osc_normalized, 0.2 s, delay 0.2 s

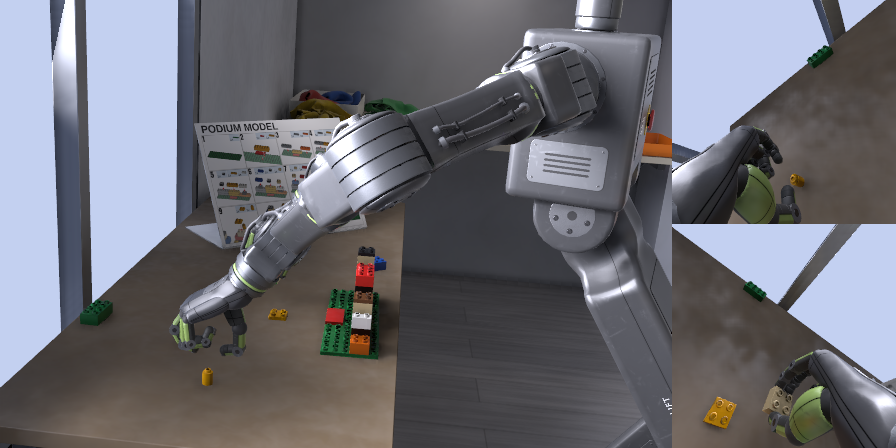R 533 47 808, 0 1 -100, 97 24 0, 26, tips 15 26 124, 24 67 125, 6 68 125, -10 40 61, -21 40 55. L 452 371 784, 0 -1 -100, -94 -34 0, 17, tips 17 -24 107, 17 -70 107, 6 -43 74, -10 -40 66, -21 -39 60. Base. Camera -128 1256 1293, 39 -88 -27, -91 -42 6

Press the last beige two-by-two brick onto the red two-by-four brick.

[-0.238, -0.018, 0.130, -0.004, 0.001, 0.035, 0.76, 0.000, 0.000, 0.000, 0.000, 0.000, 0.000, 0.000, 0.000, 0.000, 0.001, 0.003, -0.008, 0.000, 0.000, 0.000, 0.000, 0.000, 0.000, 0.000, 0.000, 0.000, 0.64, 0.000, 0.000, 0.000, 0.000, 0.000, 0.000, 0.000, 0.000, 0.000, 0.000, 0.000, 0.000, 0.000, 0.000, 0.000, 0.000, 0.000, 0.000]
